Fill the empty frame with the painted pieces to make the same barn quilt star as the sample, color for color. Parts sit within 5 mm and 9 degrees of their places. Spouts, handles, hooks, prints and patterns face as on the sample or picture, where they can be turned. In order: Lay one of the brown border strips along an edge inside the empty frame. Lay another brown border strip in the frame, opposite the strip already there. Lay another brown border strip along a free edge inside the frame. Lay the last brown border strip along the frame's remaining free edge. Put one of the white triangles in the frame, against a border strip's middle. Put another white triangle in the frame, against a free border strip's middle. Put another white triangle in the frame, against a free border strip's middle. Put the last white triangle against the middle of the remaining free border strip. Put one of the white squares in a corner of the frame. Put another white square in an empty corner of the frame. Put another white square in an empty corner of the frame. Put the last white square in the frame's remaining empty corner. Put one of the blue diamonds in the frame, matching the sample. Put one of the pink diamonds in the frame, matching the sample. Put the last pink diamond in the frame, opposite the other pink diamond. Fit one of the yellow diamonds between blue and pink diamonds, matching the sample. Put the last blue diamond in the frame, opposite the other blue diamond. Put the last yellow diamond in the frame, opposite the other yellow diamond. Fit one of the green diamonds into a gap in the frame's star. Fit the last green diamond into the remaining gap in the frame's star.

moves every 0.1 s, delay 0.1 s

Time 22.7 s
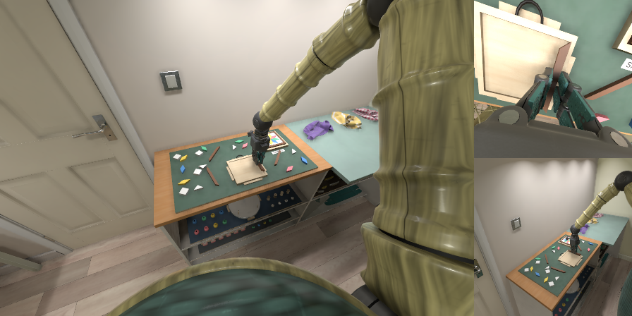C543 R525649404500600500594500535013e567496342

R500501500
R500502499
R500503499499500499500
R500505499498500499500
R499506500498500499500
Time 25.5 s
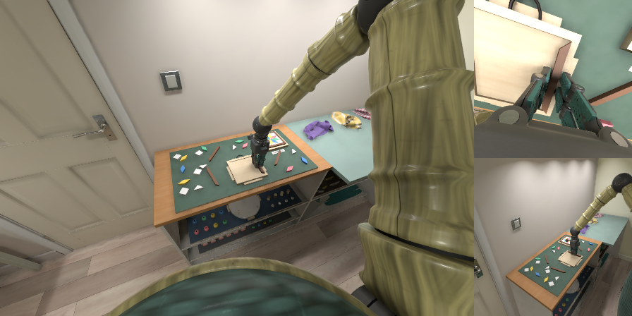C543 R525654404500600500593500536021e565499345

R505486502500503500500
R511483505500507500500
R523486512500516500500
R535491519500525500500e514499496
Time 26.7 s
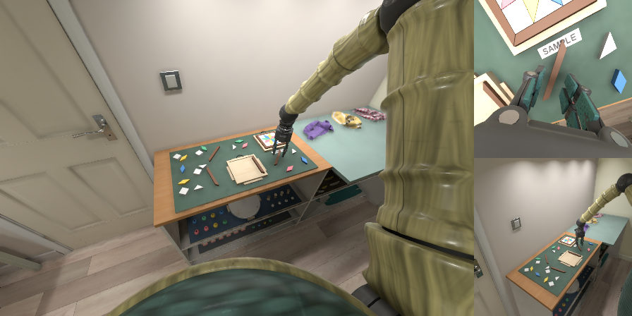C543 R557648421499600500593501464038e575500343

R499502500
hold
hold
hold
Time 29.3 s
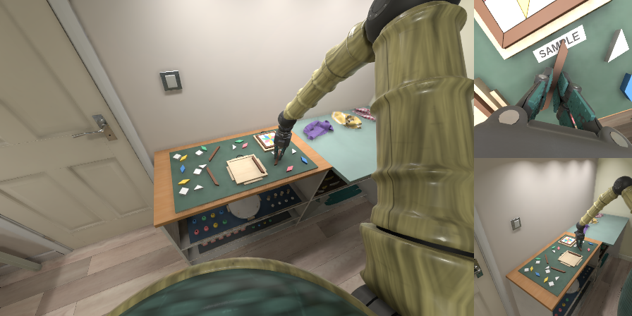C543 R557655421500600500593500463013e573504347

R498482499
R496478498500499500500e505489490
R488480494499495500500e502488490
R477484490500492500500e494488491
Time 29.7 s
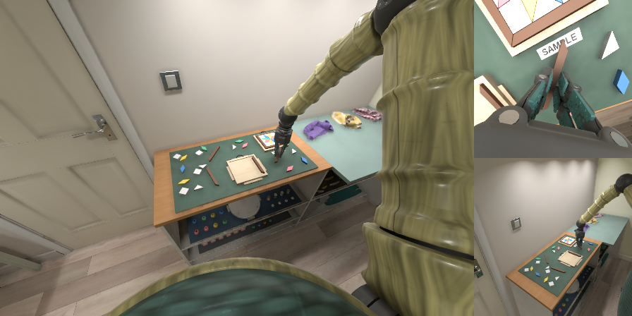C543 R556649420500600501593500464013e574500343

R461491483500487500500e484489494
R449496478500483500500e478490496
R443499474500481500500e475492497
R442500473499481500500
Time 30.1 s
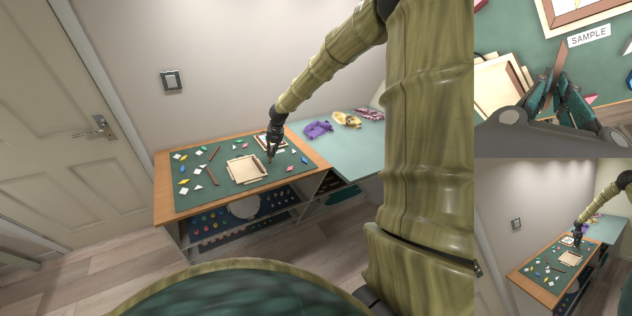C543 R541644414500600501598500482013e568494340

R441500473499480500500
R440499473500480501500
R442500474500480501500
R448500476500482501500e478499499
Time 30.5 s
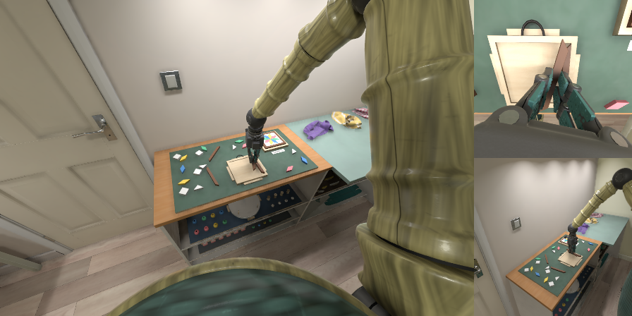C543 R515644401500600500599500512013e554491339

R459503481500486501500e483502501
R471505487500490501500e486504503
R484507493499495500500e492505504
R493508497499498500500
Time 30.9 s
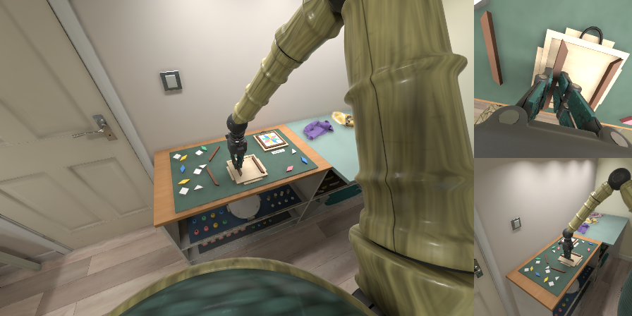C543 R497646393500600500594500534013e545491338

R499507500
R500504501
R500502500501500500500
hold
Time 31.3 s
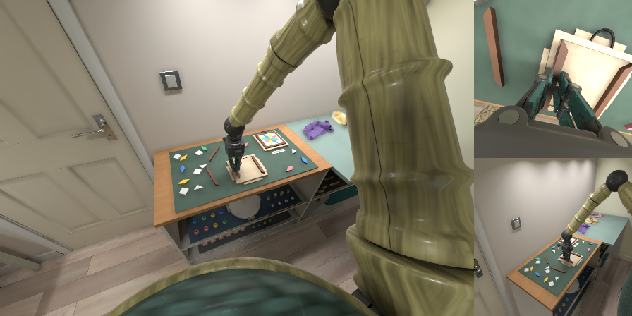C543 R495648392500600499594500535013e544493340

hold
hold
hold
R500500500
R500501500
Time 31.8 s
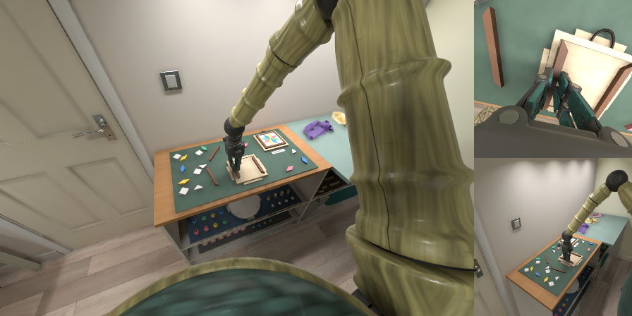C543 R495649392500600500594500535013e543493340

R500503500501500501500
R500504500502500501500
R500505500502500501500
R499504500
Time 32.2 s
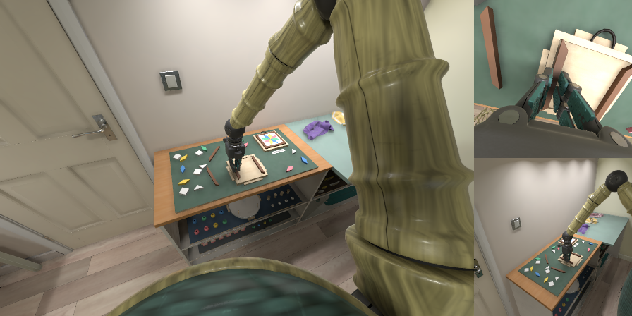C543 R495650392499600502594500535013e543494340

R500503499
hold
R500501498
R500502499499500499500
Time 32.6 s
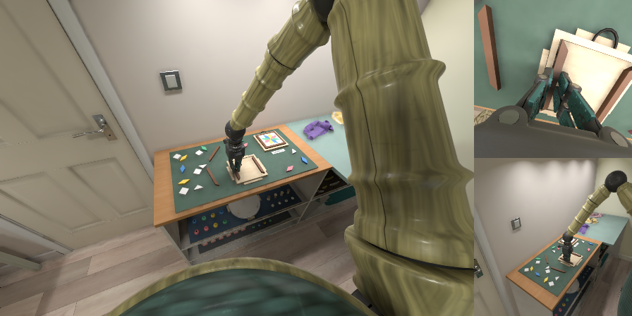C543 R495651392499600502594500535013e542494341

R500503500498500499500
R499502500498500499500
R498501500
R498500500
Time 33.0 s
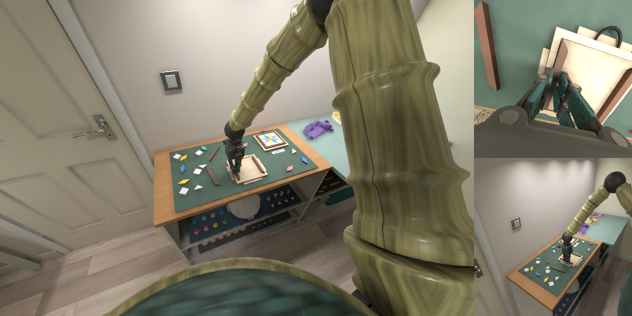C543 R495652392500600500594500535013e542495341

R499500500500500500510
R500500500500500500508
hold
hold
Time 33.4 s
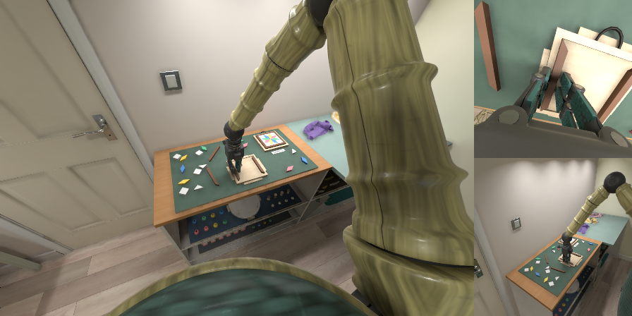C543 R495653392500600500594500535021e541496342

hold
hold
R500496500500500500517
R499492500
R496489498500499500500
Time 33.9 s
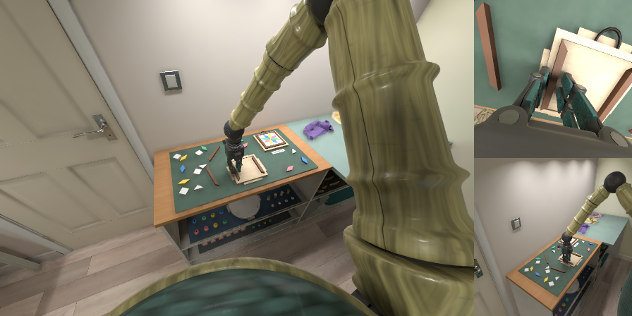C543 R495651392500600500594500535035e542495341

R490487497500498500500
R478488494500497500500
R466492492500495500500
R456496489500493500500
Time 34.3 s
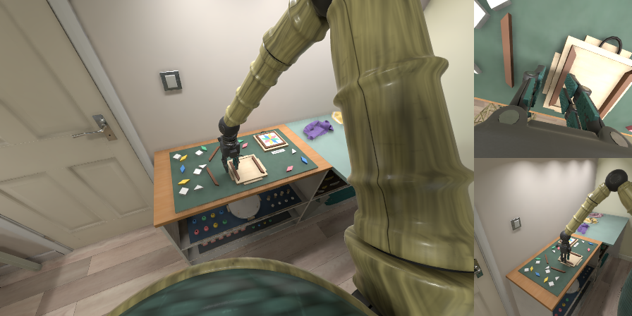C543 R487647390500600500592500539038e540492339

R453499488500492500500e474505500
R459502489500493500500
R468505492500495501500
R481507495500497501500
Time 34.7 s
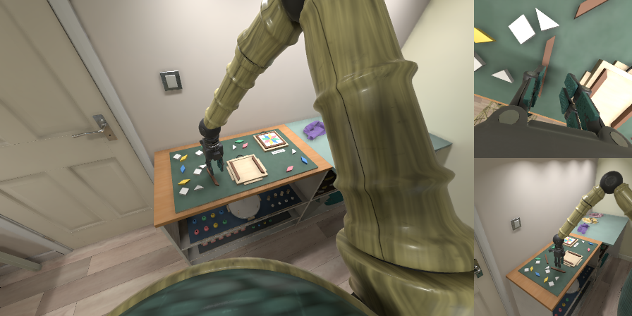C543 R469647386500600500587500549038e529494338

R492507497
R498506499
R499504500
hold
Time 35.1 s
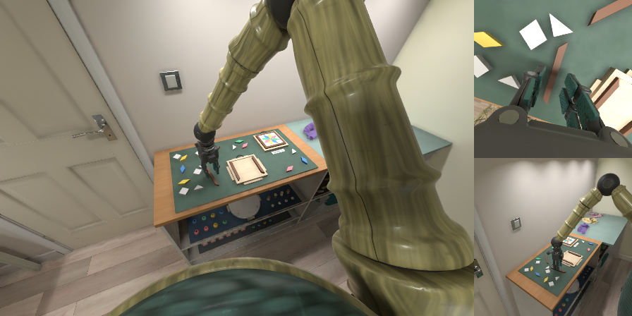C543 R465650384500600500587500550038e524496339

R500500500
hold
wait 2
R500504500500500500486
R500508500
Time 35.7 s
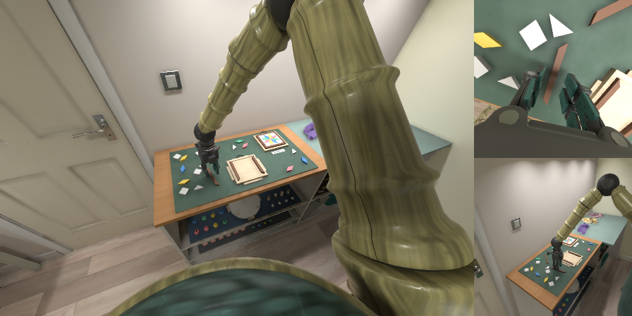C543 R465650384500600500587500550038e524497339

R500511500
R500511499
R500509499
R500506500
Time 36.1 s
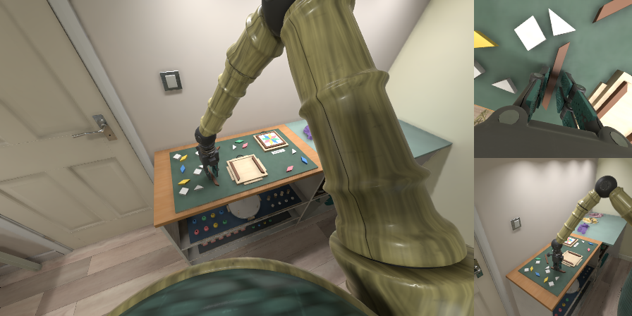C543 R466655384500600500587500550024e523499341

hold
hold
R500500499500500500485
hold
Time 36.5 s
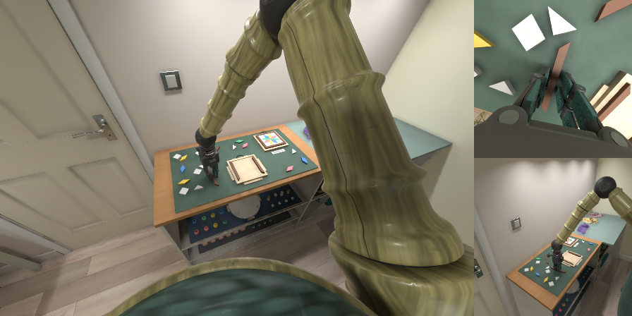C543 R466656384499600500587500550024e522500341

hold
hold
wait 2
R500494500
R500487500
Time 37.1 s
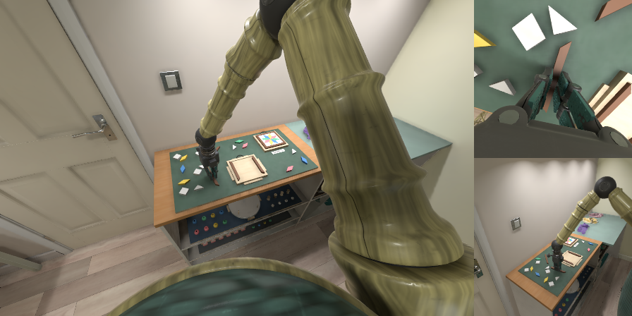C543 R466656384499600500587500550013e522500341

R501480501500498500500
R503477502500496500500
R511480508500489500500
R521485515500479499500e539501510
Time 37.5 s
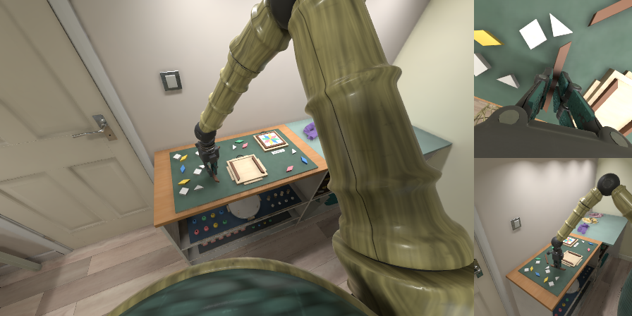C543 R466648385499600500585500553013e526496339

R531493523500469500500e553511519
R539498529500461500500
R543501531500457500500
R543501531500455500500
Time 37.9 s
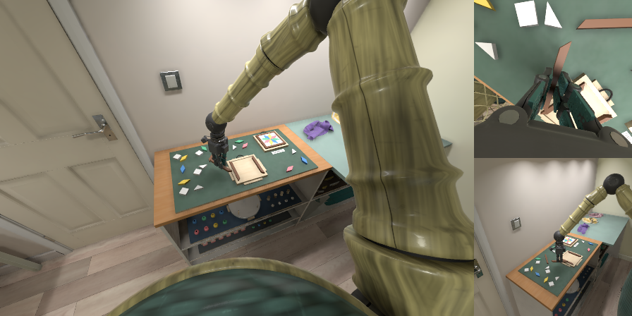C543 R479644394500600500554500584013e547499345

R542501531500455500500
R541501530501457499500e554528511
R534503524501465499500
R524505517500474500500
